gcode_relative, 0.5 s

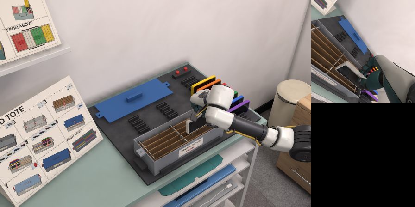R 489 -446 179, -17 -24 -96, 68 -73 6, 6, tips 15 37 124, 21 58 125, 7 58 125, -10 41 57, -20 38 54. Base. Camera 532 546 1106, 10 -74 -67, -99 -12 -1

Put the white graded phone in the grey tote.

G91 G1 X88.4 Y70.1 Z-5.9 A2.0 B-2.5 C0.1 S0.0
